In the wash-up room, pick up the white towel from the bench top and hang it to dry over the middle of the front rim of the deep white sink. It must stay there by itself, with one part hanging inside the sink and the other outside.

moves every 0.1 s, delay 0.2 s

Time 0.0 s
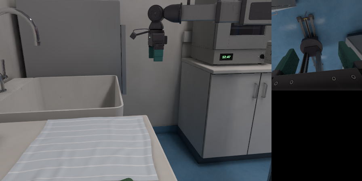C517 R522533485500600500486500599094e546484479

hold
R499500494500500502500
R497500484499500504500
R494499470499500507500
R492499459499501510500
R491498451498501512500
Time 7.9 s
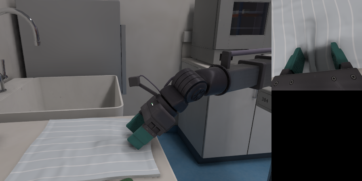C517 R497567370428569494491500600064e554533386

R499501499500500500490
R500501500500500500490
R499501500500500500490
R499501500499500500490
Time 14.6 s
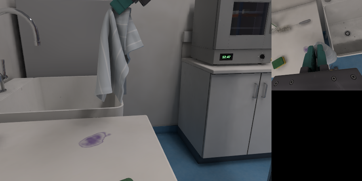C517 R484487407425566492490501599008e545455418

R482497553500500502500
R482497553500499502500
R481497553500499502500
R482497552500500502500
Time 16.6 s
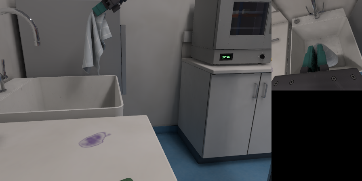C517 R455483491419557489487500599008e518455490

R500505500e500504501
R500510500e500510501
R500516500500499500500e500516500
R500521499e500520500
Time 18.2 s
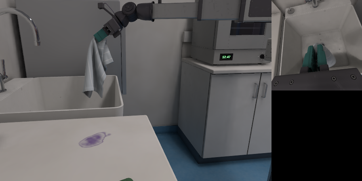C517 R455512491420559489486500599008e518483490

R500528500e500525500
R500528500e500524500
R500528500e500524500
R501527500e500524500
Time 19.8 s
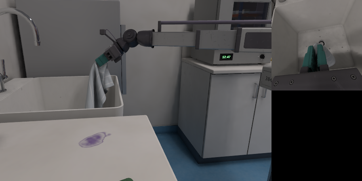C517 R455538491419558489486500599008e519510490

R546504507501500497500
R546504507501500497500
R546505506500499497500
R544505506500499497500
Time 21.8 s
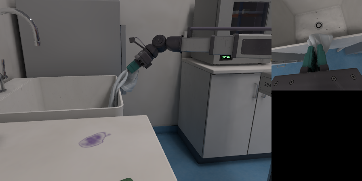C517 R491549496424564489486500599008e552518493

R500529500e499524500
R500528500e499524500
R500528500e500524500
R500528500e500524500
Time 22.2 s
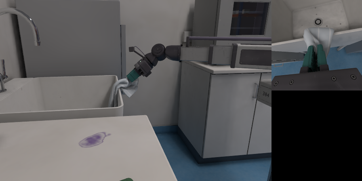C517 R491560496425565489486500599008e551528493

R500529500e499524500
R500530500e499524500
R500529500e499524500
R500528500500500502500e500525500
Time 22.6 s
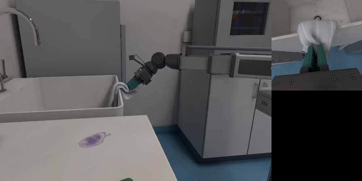C517 R491570496425565489486500599008e551538493

R500526500e501524500
R500522500e502524500
R500515500e502517500
R500507500e501508500
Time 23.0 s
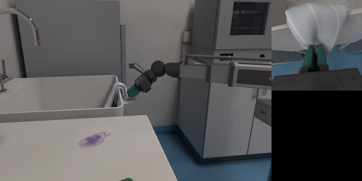C517 R491580496425565490487500599008e551548493

hold
hold
R500500500500500500540
R500500500500500500540
R500500500500499500540
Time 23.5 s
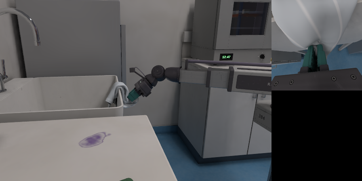C517 R491584496424564490487500599008e552552493

R500500500500499500540
R500500500500500500540
R500500500500500500533
hold
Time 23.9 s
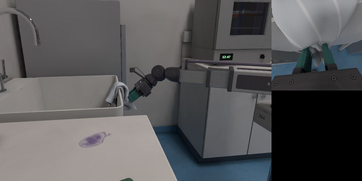C517 R491584496424564489486500599033e551552493

hold
hold
hold
R501500500500500500511
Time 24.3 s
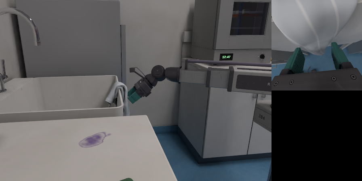C517 R491584496424564489486500599066e551552493

R509501501
R519501502500500499516
R531502504
R540502505501500498507
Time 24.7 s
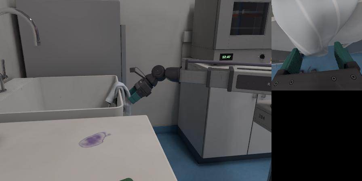C517 R492584496424564489486500599077e552553493

R545502506
R545502506500500498500
R537502506
R527502504500500499500
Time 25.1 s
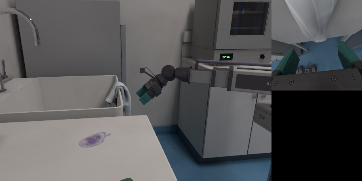C517 R506584498425565489486500599093e566552493

R515501502
hold
R501501500
hold
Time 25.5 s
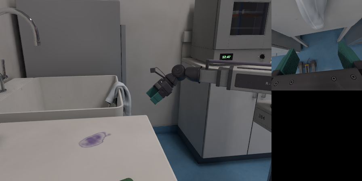C517 R518585500426566489486500599093e577552494

hold
hold
hold
hold
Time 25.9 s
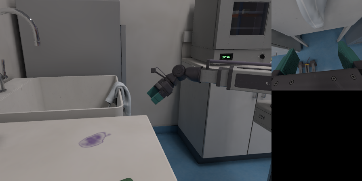C517 R519585500426567489486500599093e577552494

hold
hold
hold
hold
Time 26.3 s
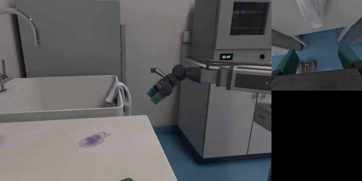C517 R518585500426567489486500599093e577552494

done
